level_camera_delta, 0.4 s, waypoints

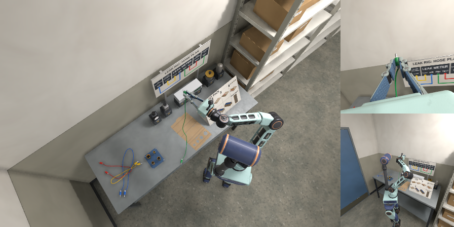R 42 1180 616, -74 1 68, 67 -2 74, 14. Base. Camera 2737, -5 92 38, 100 6 0

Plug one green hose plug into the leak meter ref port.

R498641555474514462486
